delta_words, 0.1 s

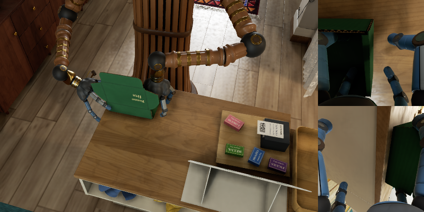R -248 1296 1051, 83 50 -25, 13 -61 -78, 195, tips 0 -110 179, 115 -4 176, -3 113 177, -110 0 179. L -2 1221 971, -1 100 -5, 89 3 45, 106, tips 0 60 179, 71 -1 179, 0 -65 179, -61 0 179. Base. Camera 2119, 1 78 62, 100 -1 0

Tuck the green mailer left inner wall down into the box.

R right 1 down 4 near 1 cw 1 tipleft 1 close 7t500500501i445538505m537450505r499500500 L up 30 tipaway 0 open 3t500500500i504502500m499498500r500500500 B500500500
